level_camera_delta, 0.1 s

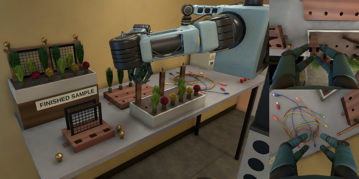R 308 298 1305, 0 100 0, -99 0 -12, 32, tips 19 -24 131, 19 24 131, -19 24 131, -19 -24 131. L 29 364 904, 0 100 0, 80 0 60, 18, tips 19 17 131, 19 -18 131, -19 -8 128, -19 9 128. Base. Camera 552, 0 41 91, 100 0 0

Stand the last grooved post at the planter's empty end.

R500500500500500500501t500500500i500499500m500500500r500501500 L500501500500500500485t500498499i500504498m500502499r500498499 B500500500
